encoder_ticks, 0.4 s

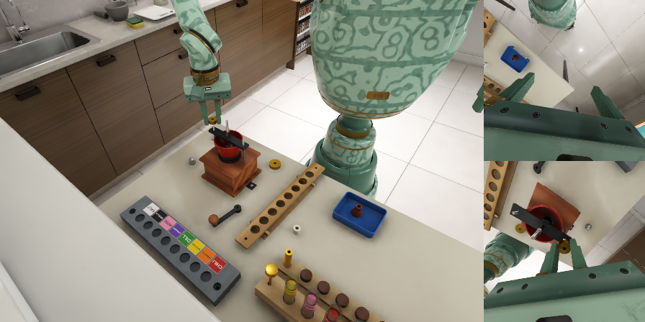R joints 31 103 -51 125 108 -76 -144, 285 -451 185, 0 1 -100, 23 -97 -1, 22. L joints 102 48 -90 126 135 -113 115, 363 181 308, 0 1 -100, 0 100 1, 110. Torso joints 408. Base. Camera 917 -271 654, -71 -12 -70, -13 99 -4
2404,3214,1471,3474,3278,1182,407,22,3211,2596,1029,3479,3586,763,3354,110,408,0,0,2048

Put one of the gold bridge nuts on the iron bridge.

2401,3209,1465,3473,3266,1190,406,0,3211,2596,1029,3479,3586,763,3354,110,408,0,0,2048
